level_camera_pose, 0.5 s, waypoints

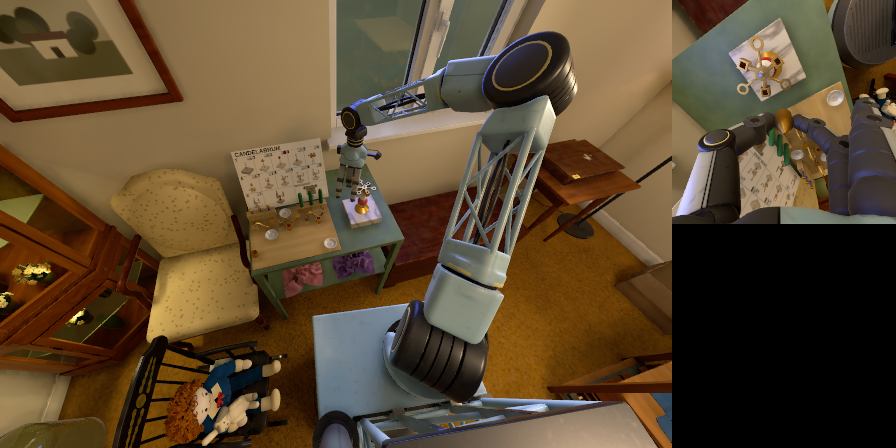R 66 704 732, -1 100 -3, -28 -3 -96, 20, tips 0 -23 175, 30 101 175, 0 20 177, -30 97 176. Base. Head -7 54. Camera 1740, 0 81 58, 100 0 0
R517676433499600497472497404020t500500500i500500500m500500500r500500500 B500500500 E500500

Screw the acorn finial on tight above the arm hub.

R532673438499600497478497403005t500520492i500506495m500471486
